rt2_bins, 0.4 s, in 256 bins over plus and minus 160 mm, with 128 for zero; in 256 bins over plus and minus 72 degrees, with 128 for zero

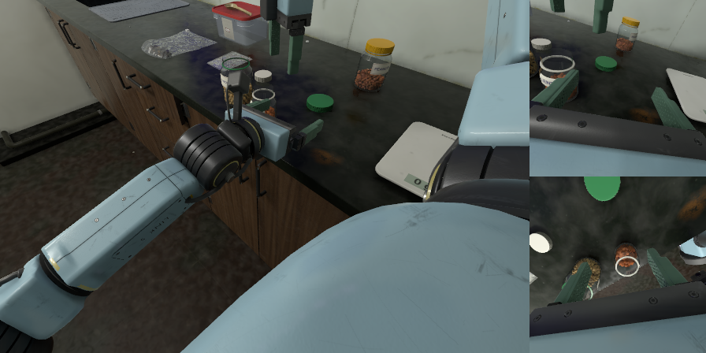R 430 -463 142, 1 -2 -100, -92 40 -2, 84. L 336 -382 85, 13 -97 -20, -99 -13 1, 110. Camera 77 -56 362, 48 -48 -74, -71 -71 0

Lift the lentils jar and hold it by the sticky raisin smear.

0 136 159 128 129 129 154 60 128 128 128 128 128 128 1
